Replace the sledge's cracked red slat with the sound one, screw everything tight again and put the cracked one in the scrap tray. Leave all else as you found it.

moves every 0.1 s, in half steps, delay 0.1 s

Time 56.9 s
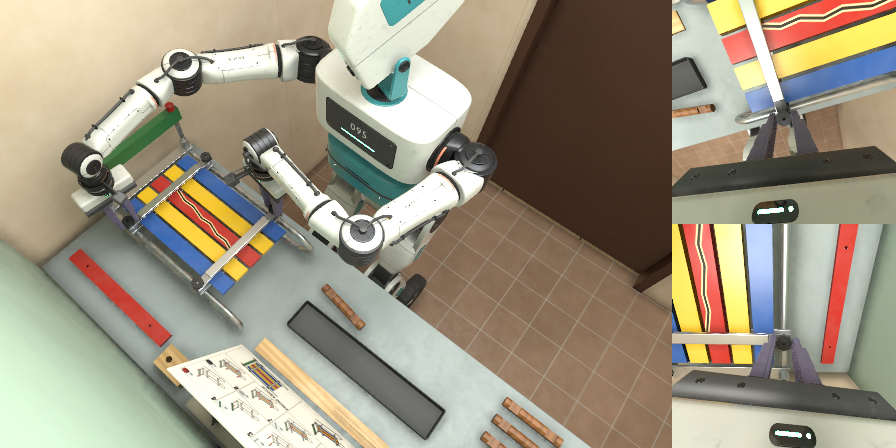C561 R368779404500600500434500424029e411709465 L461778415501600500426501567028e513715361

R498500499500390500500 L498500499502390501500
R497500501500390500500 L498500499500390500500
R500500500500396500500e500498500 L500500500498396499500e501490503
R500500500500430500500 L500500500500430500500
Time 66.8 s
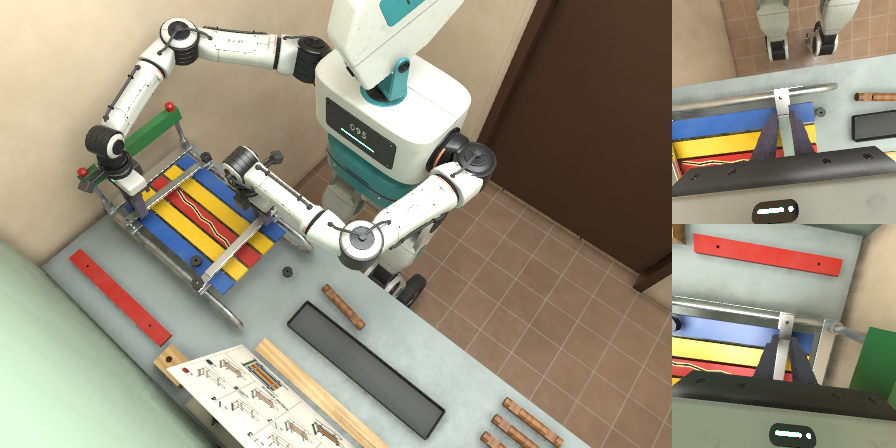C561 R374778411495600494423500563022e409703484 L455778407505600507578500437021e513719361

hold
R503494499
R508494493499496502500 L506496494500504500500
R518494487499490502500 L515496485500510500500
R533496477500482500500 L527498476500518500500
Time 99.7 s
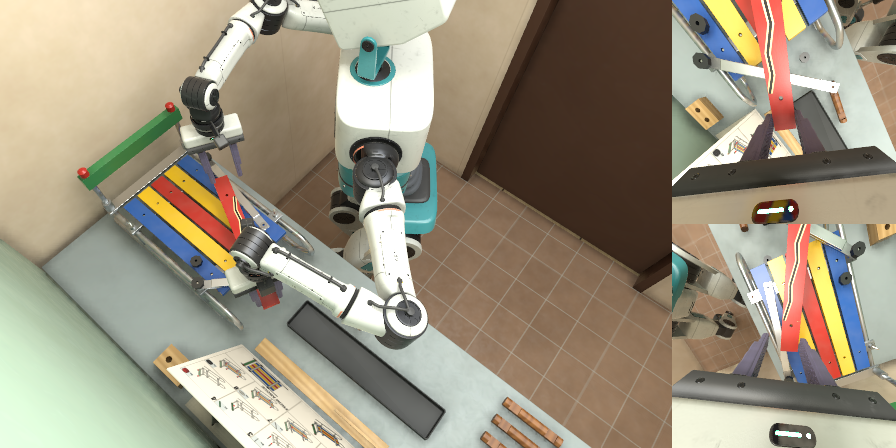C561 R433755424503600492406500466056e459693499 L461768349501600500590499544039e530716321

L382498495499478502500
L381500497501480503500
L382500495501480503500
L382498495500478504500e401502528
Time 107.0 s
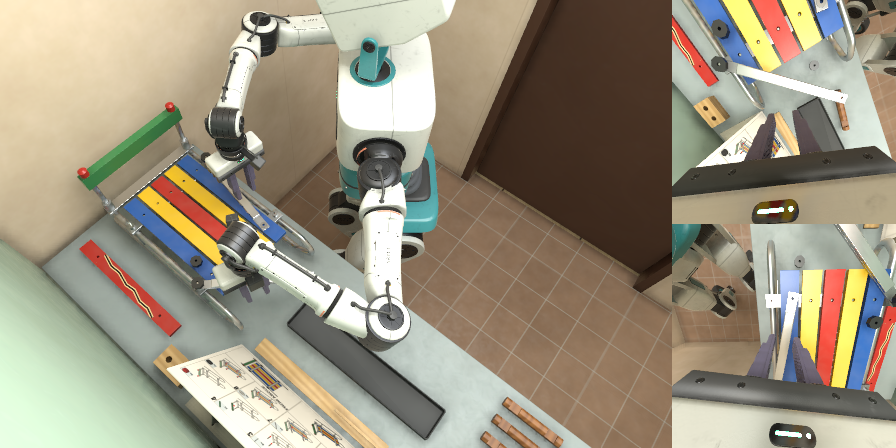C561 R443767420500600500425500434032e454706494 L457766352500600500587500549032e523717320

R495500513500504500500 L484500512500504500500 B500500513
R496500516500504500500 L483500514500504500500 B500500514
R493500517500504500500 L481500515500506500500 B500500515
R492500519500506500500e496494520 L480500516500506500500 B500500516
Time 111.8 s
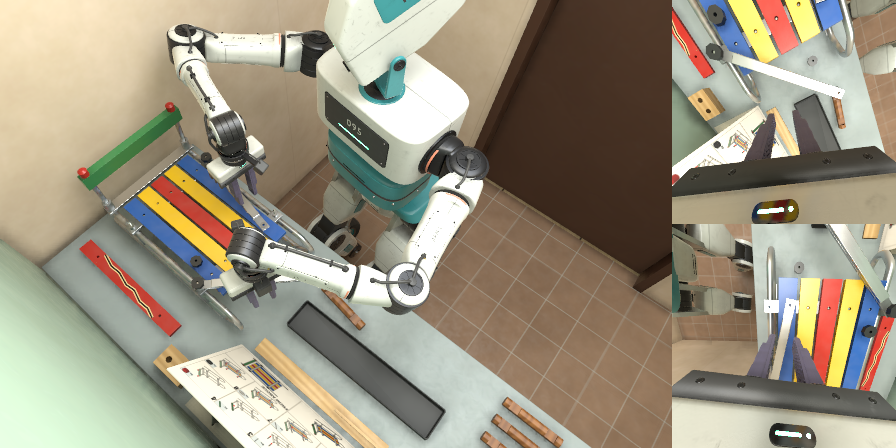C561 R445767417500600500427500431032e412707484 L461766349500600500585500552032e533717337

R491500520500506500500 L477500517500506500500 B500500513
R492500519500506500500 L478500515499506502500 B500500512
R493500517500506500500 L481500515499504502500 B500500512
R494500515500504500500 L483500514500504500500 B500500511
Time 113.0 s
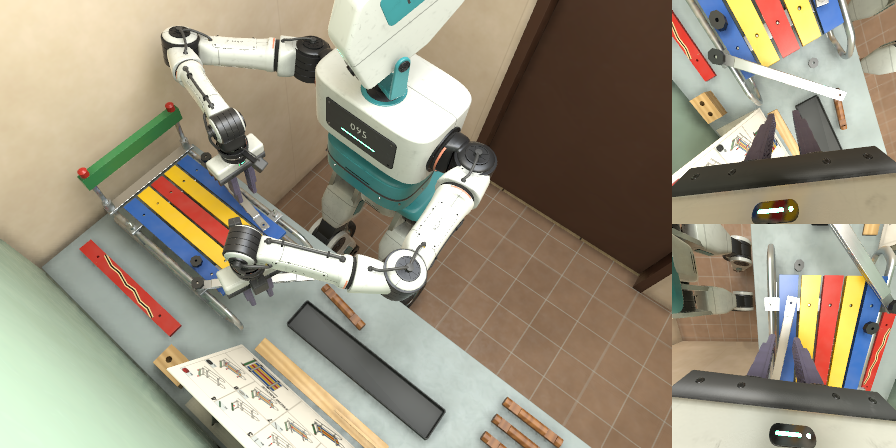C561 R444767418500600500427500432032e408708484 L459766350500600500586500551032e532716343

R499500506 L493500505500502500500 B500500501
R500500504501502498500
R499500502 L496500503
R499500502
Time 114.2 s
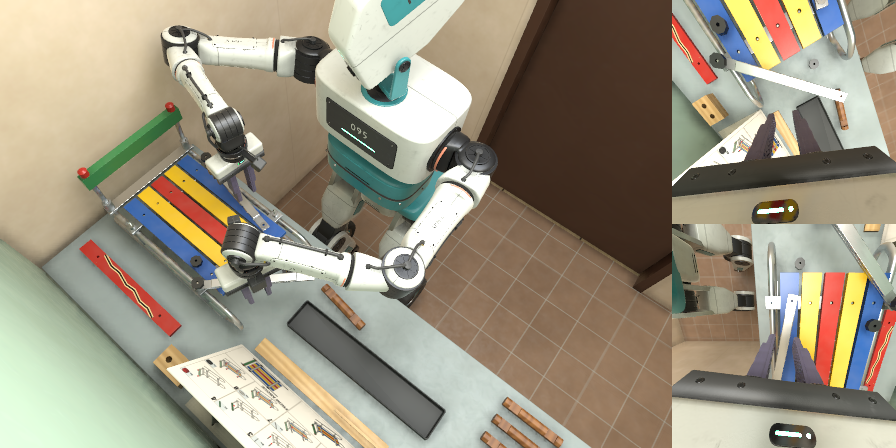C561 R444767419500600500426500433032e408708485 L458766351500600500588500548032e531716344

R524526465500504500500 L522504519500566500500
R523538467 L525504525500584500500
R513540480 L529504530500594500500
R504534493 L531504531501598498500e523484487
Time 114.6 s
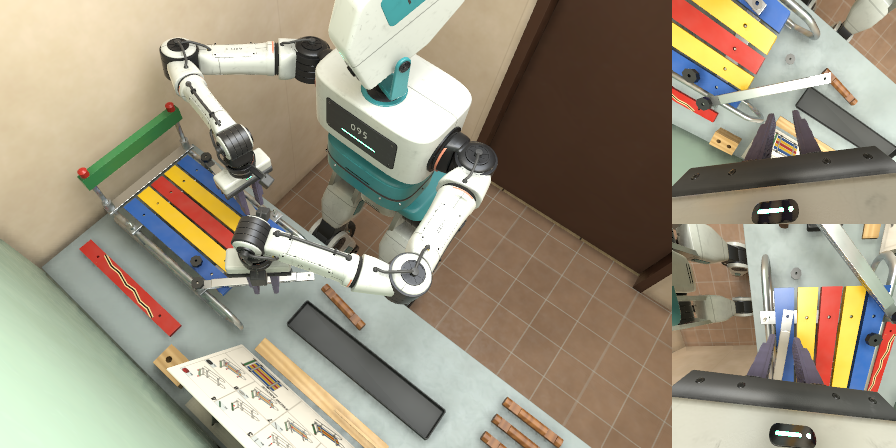C561 R448773412500600501424501435032e408710476 L463767356499600500600501496032e534717342

R500520500 L530504528501600498500e528478486
L530504528500600500500e519492490
L531506531500600500500e519506490
L530506528501598498500e515506492
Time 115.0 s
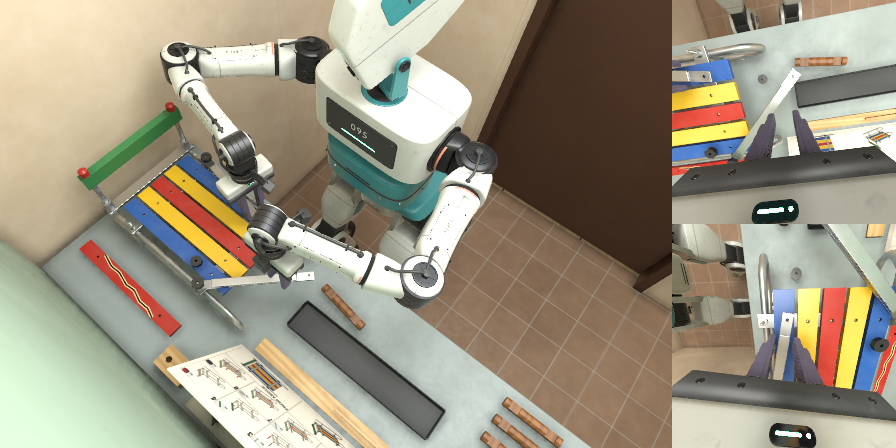C561 R449777412500600500424500435032e408712475 L470768362500600499570500428032e539715339

L529510527501592498500
R500500500500502500500 L525524525501582498500
L515534515502550501500
R500500500 L506540506500518500500
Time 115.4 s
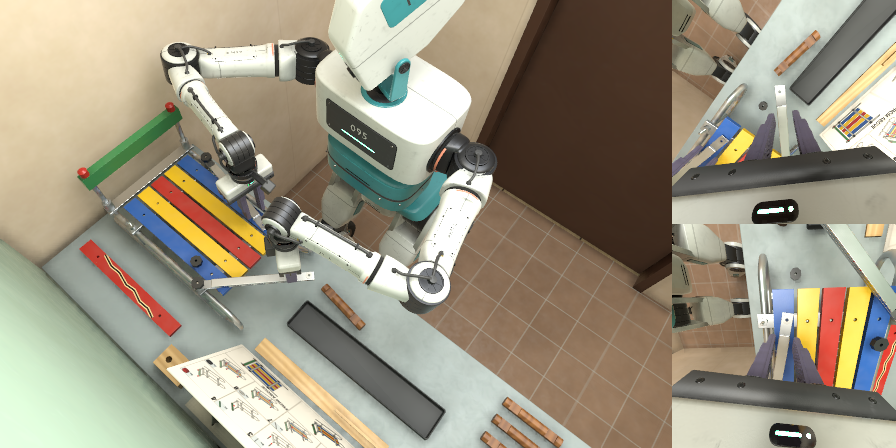C561 R449777412500600500424500435032e408712475 L475772368500600500512500401032e543717338

L500526500
L498508499
L500500500
hold
R500502500 L500502500
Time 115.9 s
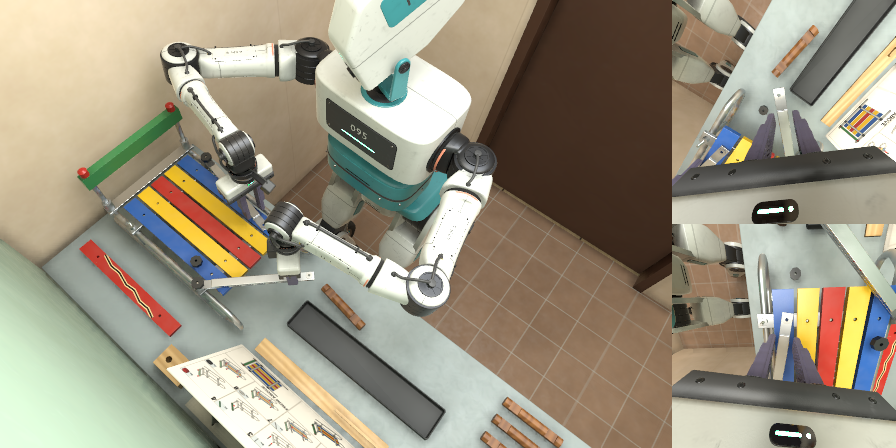C561 R449777412500600500424500435032e408712475 L476776368500600499509499400032e543720337

R500512500 L502514501
R500524500e498502504 L502526501500498500500
R500526500e498504504 L502528501
R500522500 L502524501
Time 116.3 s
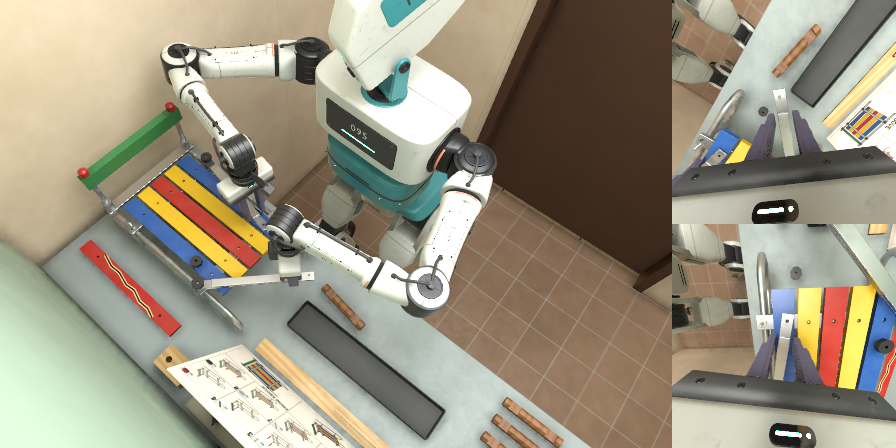C561 R449779412500600500424500435032e408713475 L476779368500600500510500400032e544722337

R502514501 L499514502
hold
L500500500
R499500502500498500480 L500500500500500500480
hold
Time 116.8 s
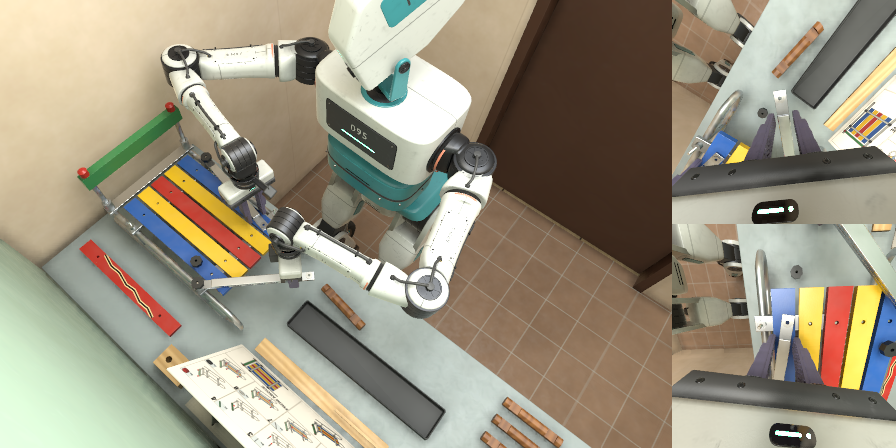C561 R449782412500600500424500435032e408714475 L476782368500600499510499400032e544724337

L500500500
hold
hold
hold
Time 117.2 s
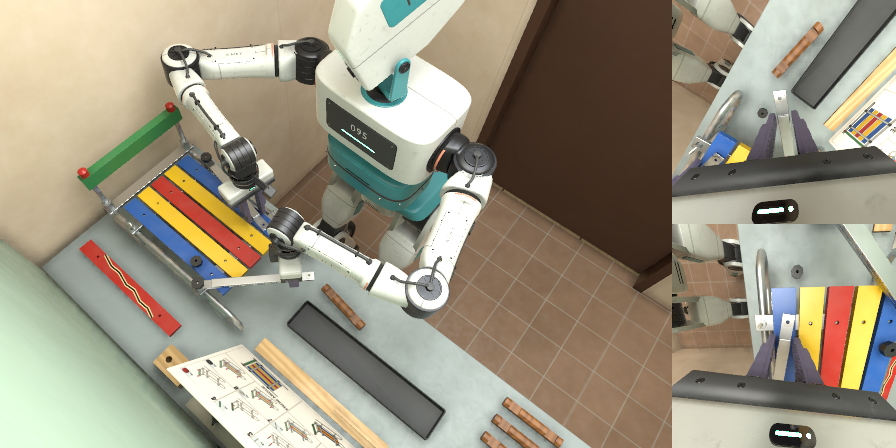C561 R449782412500600500424500435032e408714475 L476782368500600499510499400021e544724337

hold
hold
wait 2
R492500493498506499500 L500500509501496498500
R483498486498512499500 L497498519501490498500
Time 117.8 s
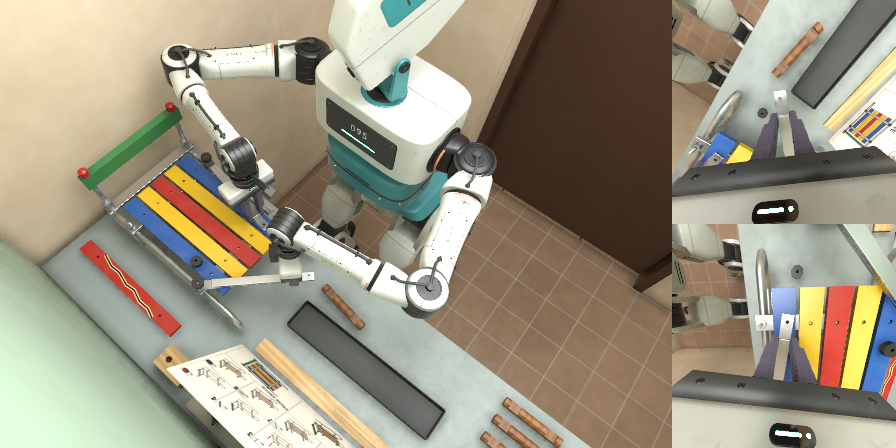C561 R449782412500600500424500435022e408714475 L476782368500600499510499400021e544724337

R471498478498516499500 L494498531501484498500
R462498473498522499500 L492498544501478498500
R449496468498530499500 L487496557501472498500
R438496467497534501500 L482496563502468496500
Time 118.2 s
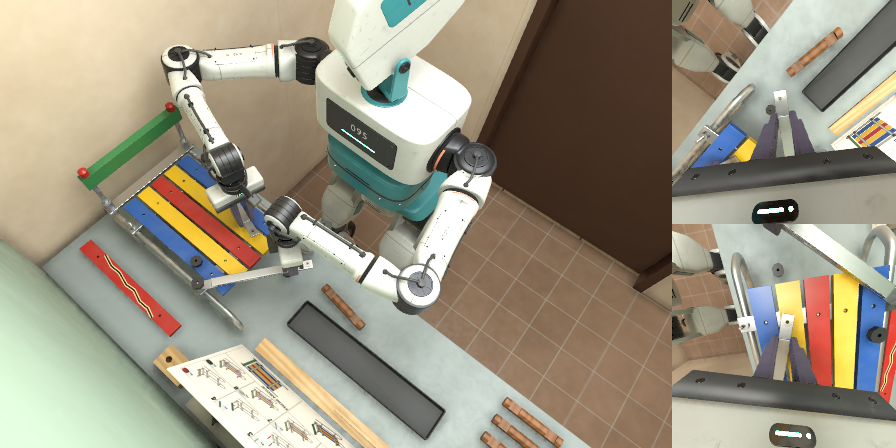C561 R443782408501600500416501445022e408715475 L475782375501600500522500402021e540724339

R433498468497536501500 L476494565504466497500
R430498474499536502500 L475492564504466497500
R430498478499536502500e500492500 L469486561503466495500e448486538
R430498482499536502500 L463484560504466493500
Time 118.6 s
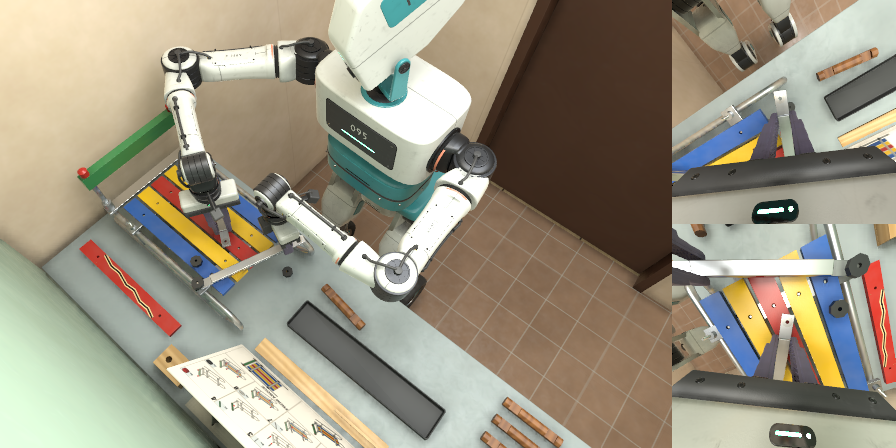C561 R429782401501600499405501470022e408715474 L470781389503600501546500411021e530724345

R427498488499536502500 L458486557506466494500
R426500494500536500500 L458488552506468497500
R426498498500536500500 L460492544504470500500
R428498502499536502500 L462494536502474501500
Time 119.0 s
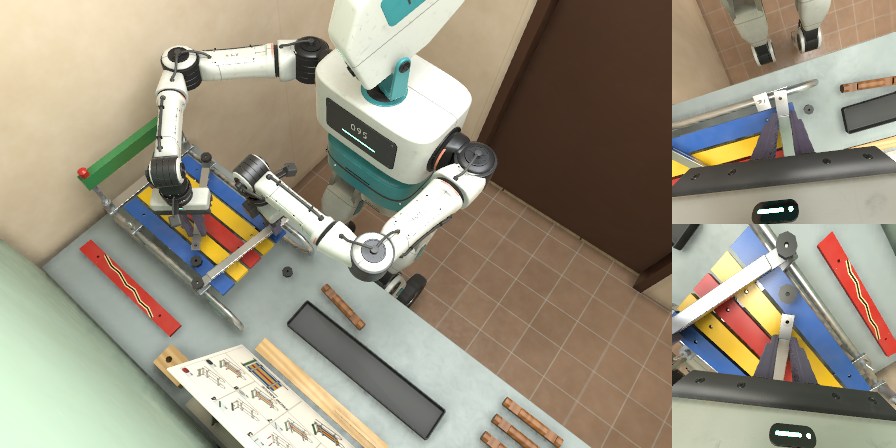C561 R411781398501600498400501501022e408715474 L461778402507600505569499427021e518721355

R428496507498536504500 L470490527502480501500
R428494511496536503500 L480492516504486502500
R429490518495536502500 L489494508501492503500
R430486524494536503500 L495494504
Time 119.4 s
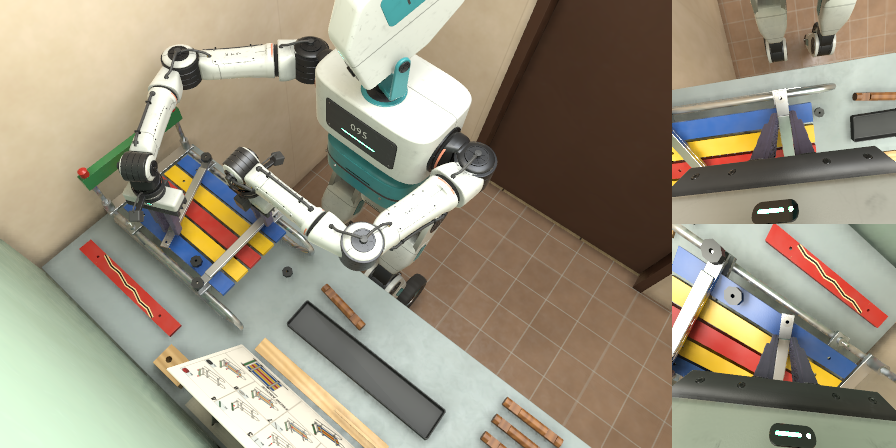C561 R395780400499600496404500528022e408715476 L456778407506600507577500436021e514721361

R432484529493536505500e496490528
R437486532494534503500e497492530
R444490531496530503500e499496527
R454494530498528504500e499494518
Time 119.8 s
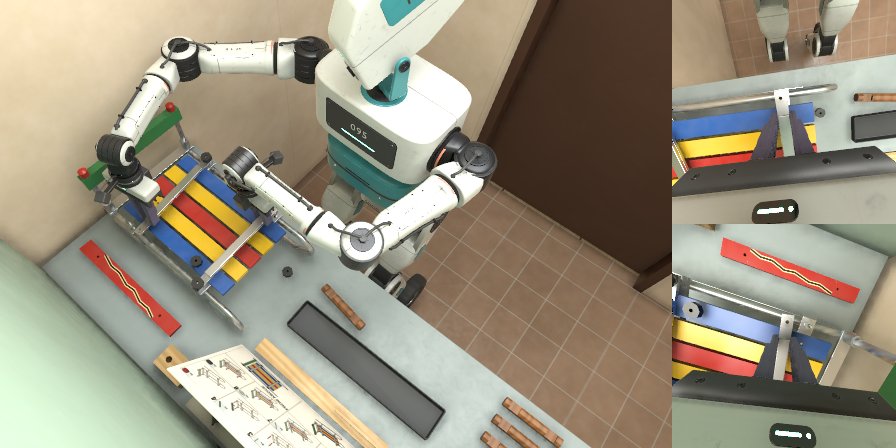C561 R382778406497600493413501550022e407714482 L455778407506600507577500437021e513721361

R467494523498520504500e500496513
R478492515497514501500
R486492508497508501500
hold
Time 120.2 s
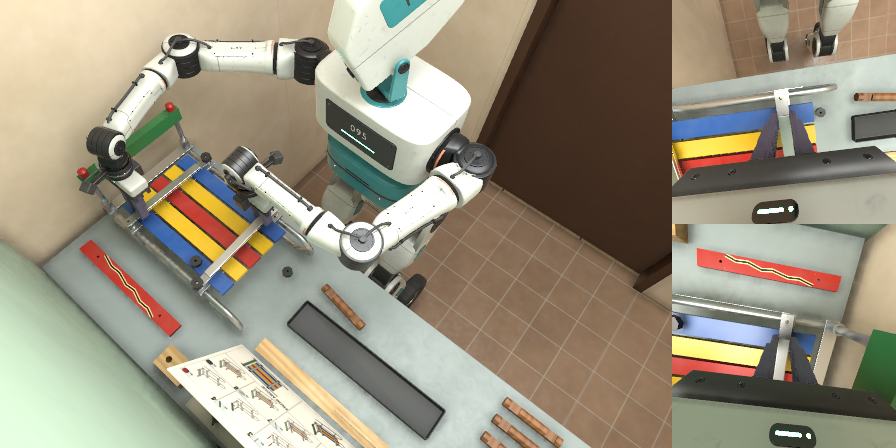C561 R375778411495600494422500562022e407714484 L455778407506600507577500437021e513722361

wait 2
R497494501
R496496503497502501500
hold
R497494501
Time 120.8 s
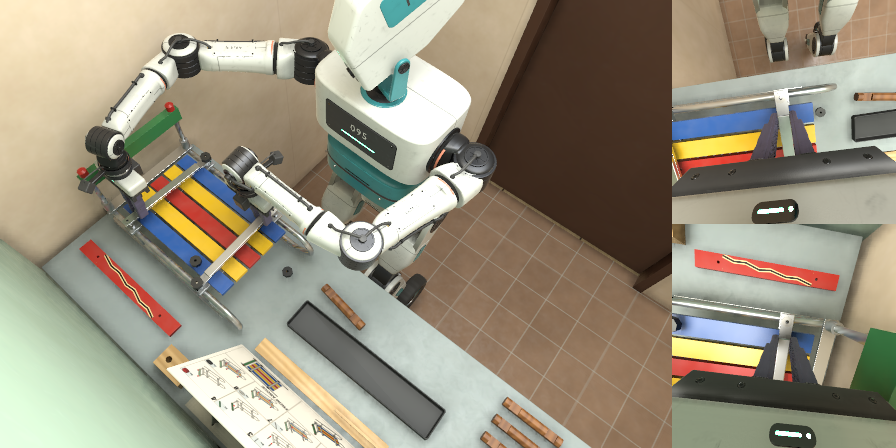C561 R374778411495600494423500563022e407714485 L455778407506600507577500436021e513721361

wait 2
R498496499
R499496497499500502500 L500496500499500502500
R499498497500500500500 L500498500
R499500497 L500500500498500504500
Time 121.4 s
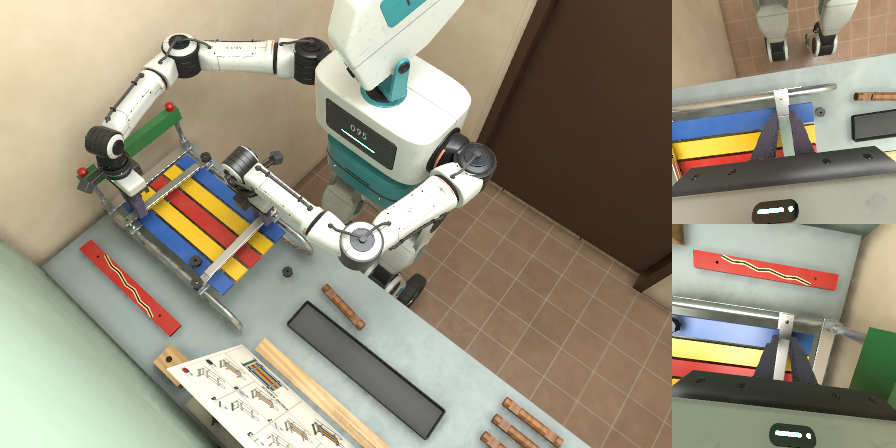C561 R374778411495600494423500564022e407714484 L455778407506600507577500436021e513722361

R499500497 L500502500
R499500497500500500500
R501502498501500498500 L500502500497500501500
R501504498 L500502500496500503500
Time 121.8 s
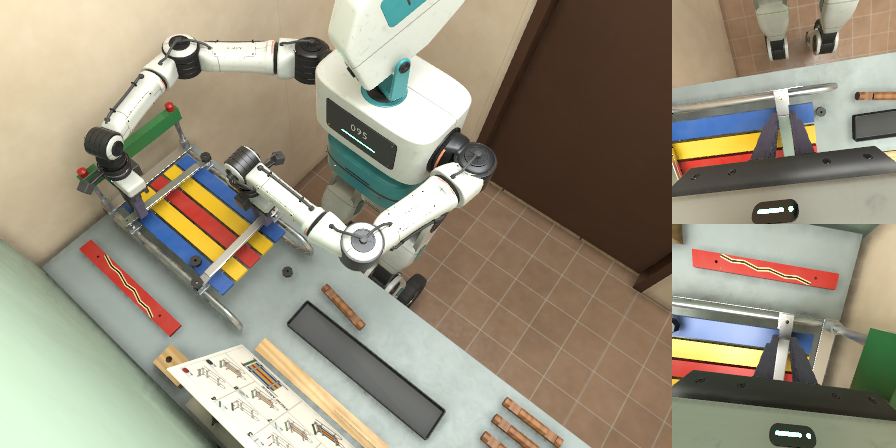C561 R374779411496600495423500564022e407714484 L455778407504600506577501436021e514722361

R501504498503500499500 L498502499
R501504498504500497500 L500504500496500503500
R501506498 L500506500495500504500
R501508498 L500508500
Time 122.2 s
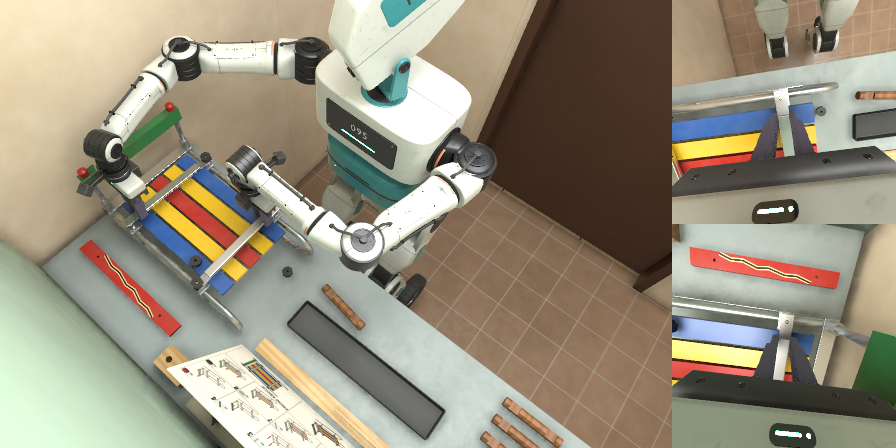C561 R373780411497600496423500564022e407715482 L455779407503600505577500436021e514722361

R501510498 L500508500e496496503
R501510498 L500508500e500498500
R500510500 L500508500e500504500
R500508500499500502500 L500508500e500504500
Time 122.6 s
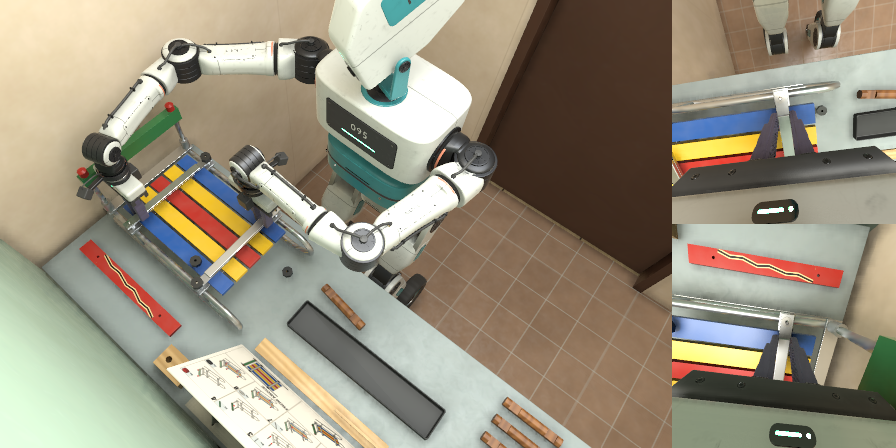C561 R374781411498600497423500564022e407715481 L455781407501600503577501436021e514722361

hold
hold
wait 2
R500502500 L500498500
L500498500502498496500
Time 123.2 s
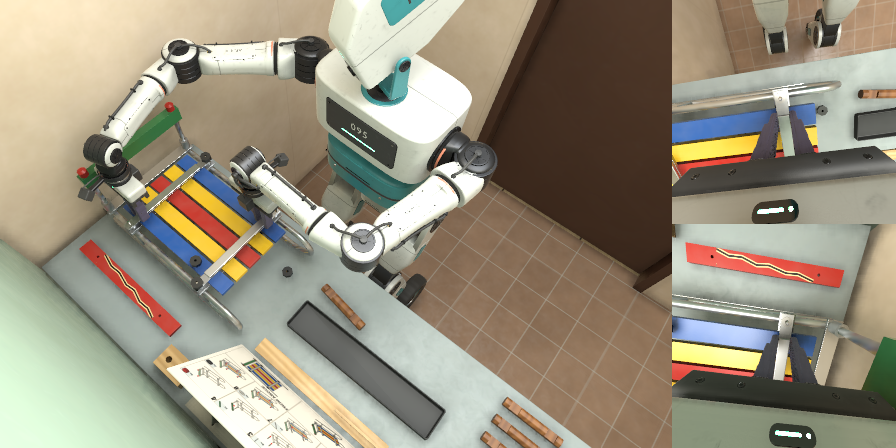C561 R374782411498600497423500564022e407715481 L455782407501600502577501436021e514722361

L500500500
L502502501
hold
L502502501
hold
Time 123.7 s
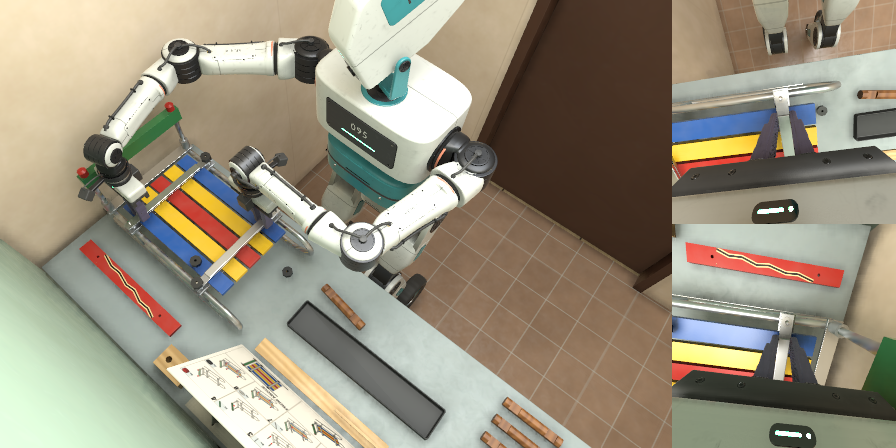C561 R374782411498600497423500564022e407715481 L455782407502600502577500436021e514722361

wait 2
L502498501503500499500
hold
L500502500
hold
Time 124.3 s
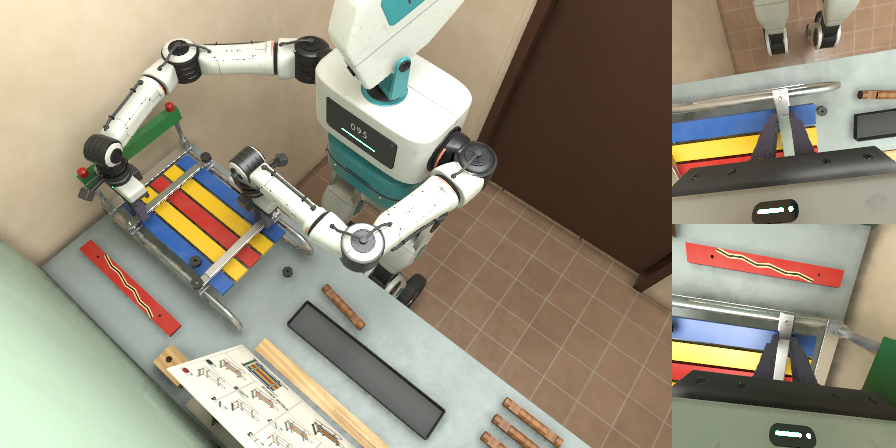C561 R374782411498600497423500564022e407715481 L455782407502600503577501436021e514722361

hold
hold
R500500500500500500500 L500496500500500500500
hold
hold
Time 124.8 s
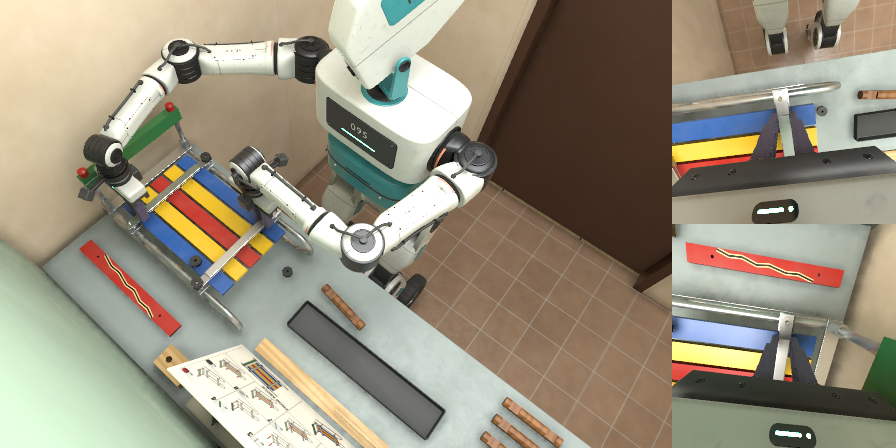C561 R374782411498600497423500564022e407715481 L455782407502600503577501436021e514722361

hold
R500500500500500500514 L500502500499500502514
hold
hold
hold
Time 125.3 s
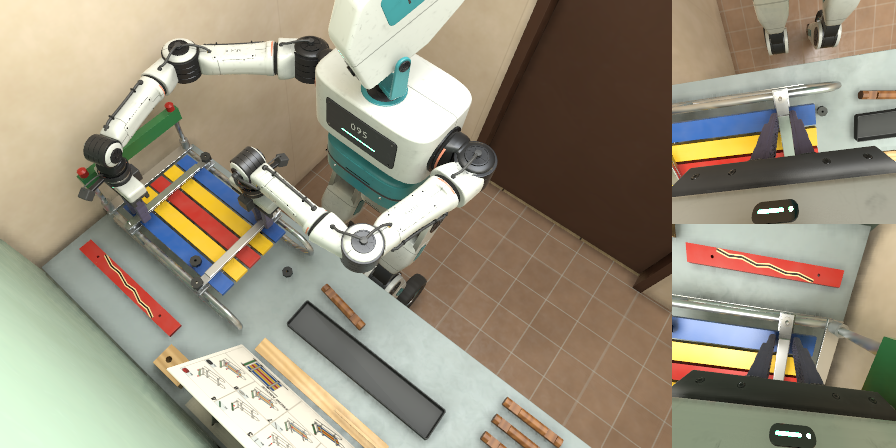C561 R374782411498600497423500564036e407715481 L455782407501600503577501436021e514722360

hold
hold
hold
R501484498500498500500 L501486498501498498500
R505464496500494500500 L502466496499494497500
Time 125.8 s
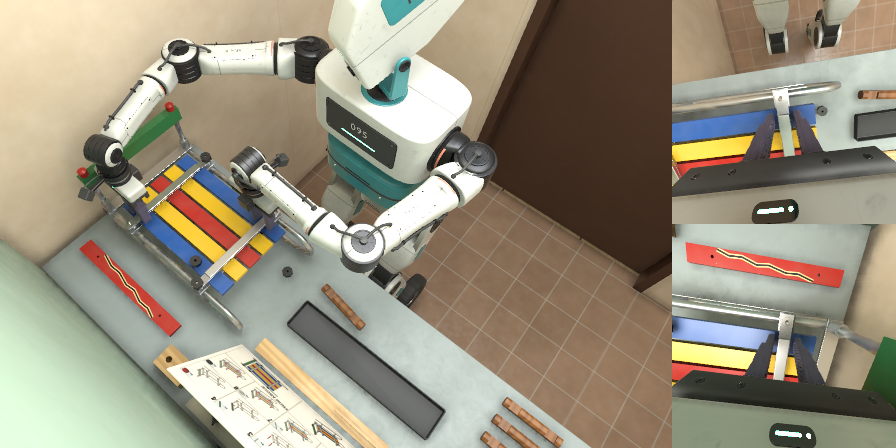C561 R374782411498600498423500564036e407715481 L455782407501600503577501436035e514722360

R529462475500468500500 L510462485499466497500
R561472451502436501504 L521474466498432499504
R582484433504414502500 L529486450496410498500
R587492427504404502500e511488447 L530494448496402498500e536494458
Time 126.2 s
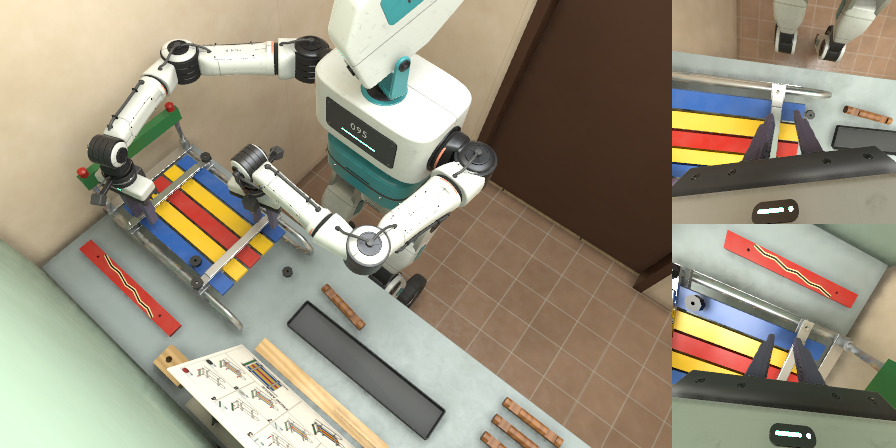C561 R383775404498600497406499535036e408713478 L458775402502600502595499467035e516719358

R589498428504400500500 L529496450498400499500
R589496428503400499500 L532496449497400501500
R589496428503404499500 L533504447496400498500
R582498433503410499500 L530514448498402499500
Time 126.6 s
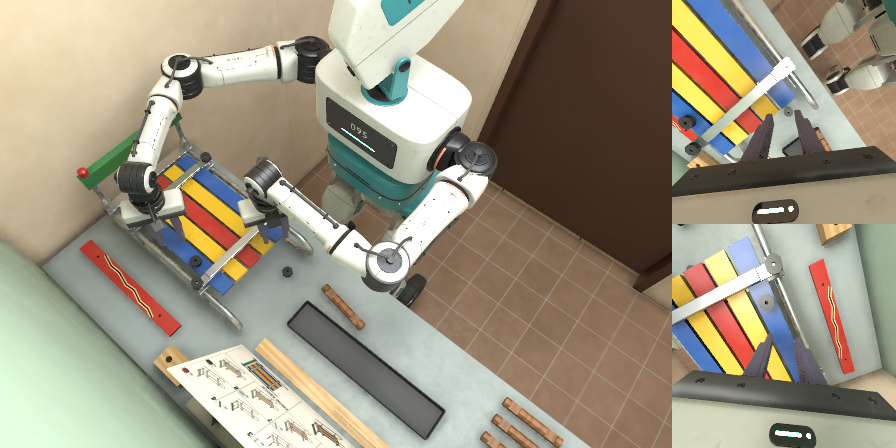C561 R402774387499600499408499461040e411711465 L465774391500600501591500541039e525719349

R563504448501430498500e522496451 L522548464498428499500
R540512467501456498500 L511590483498462499500
R519510485498478499500 L503610495e510550499
R505506496498492499500 L501608498500498500500e508548502
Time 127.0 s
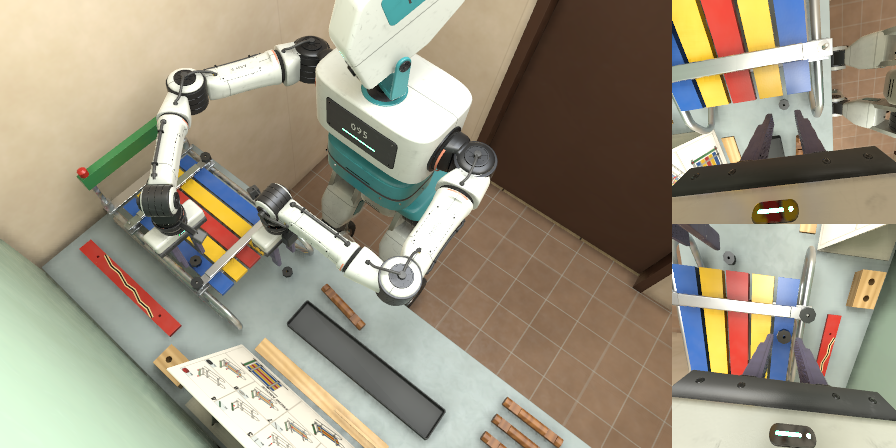C561 R414775378500600501435500424040e416711453 L469788384500600500564500577039e532725344

L500588500e507544504
L500564500e504534505
L500536500e504518502
R500500500 Le503504499
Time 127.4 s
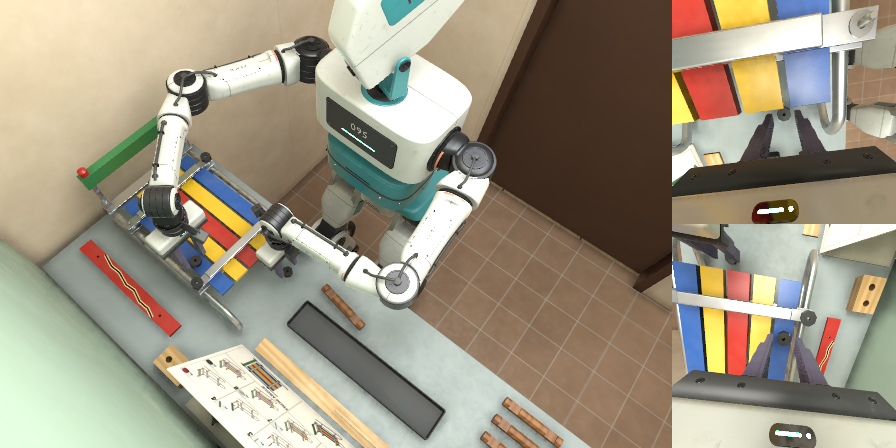C561 R415776377500600500436500423040e416712453 L469804384500600500564500577039e533735345

hold
hold
R500504500500512500503 L500510500500488500503
R500508500500524500500 L502522501500478500500
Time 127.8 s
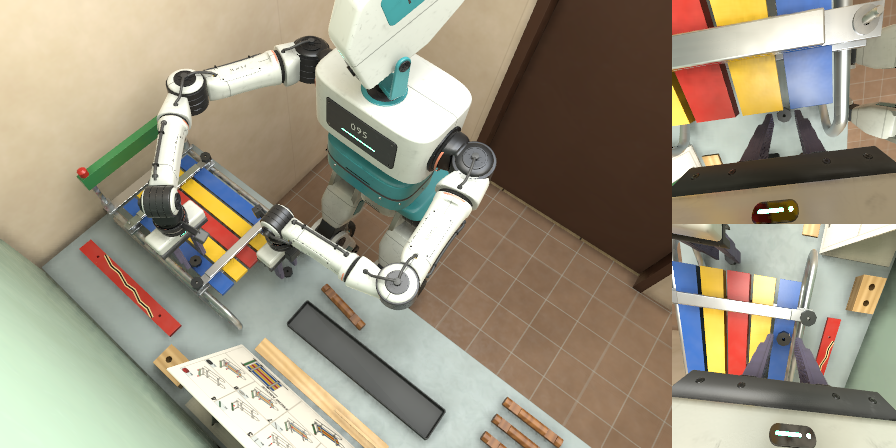C561 R415776377500600500435500424040e416712453 L469806384500600500563500578039e533735345

R500514500500532500500 L502528501500484500500
R500516500500536500495 L501524498500494500495
R501520503500526500500 L500514500500498500500
R501522503500512500477 L500504500500498500477
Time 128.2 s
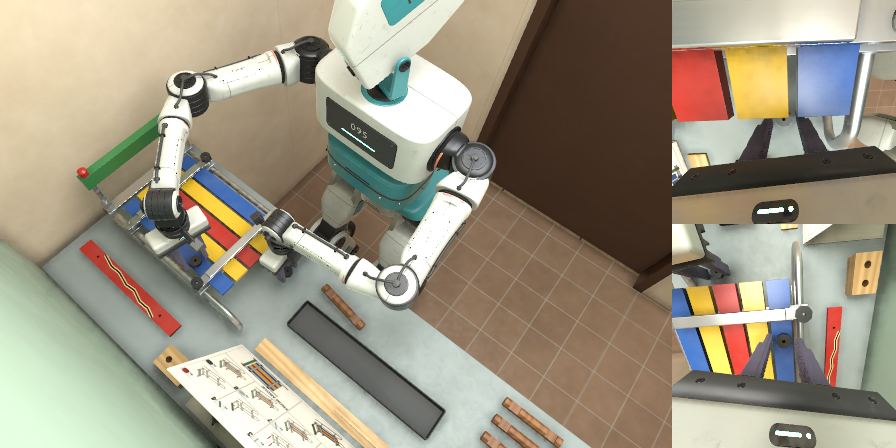C561 R415779377500600500419500441041e416713453 L469811384500600500555500584042e534738345

R500516500
hold
hold
R500510500
R500510500500498500490 L498500499500500500490
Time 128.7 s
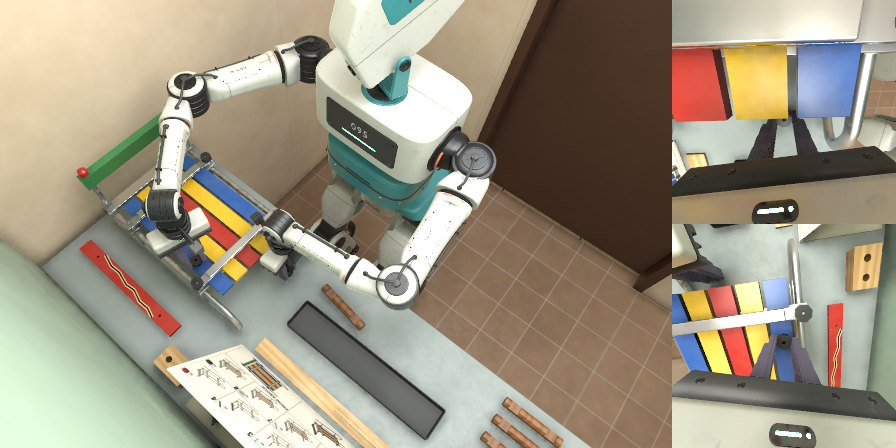C561 R415780378500600500417500444027e415714453 L469812384500600500554500584027e534739346

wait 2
L500500500
R500506500 L500498500
R500490500 L500478500
R494472503500494500500 L498454499
R468460517500470500500 L500426500
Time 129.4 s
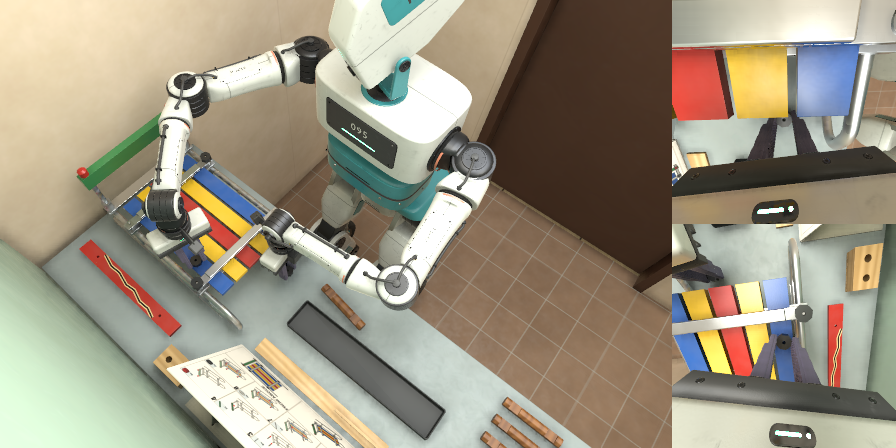C561 R415780378500600500418500443027e415714453 L469810384500600500554500584027e534738345

R442466532500444500500 L502406501
R422482544500426500500e485488535 L500392500e494442494
R412494550500416500500 L499390502500496500500e489440499
R408498552502412501500 L497400510500476500500e486448504
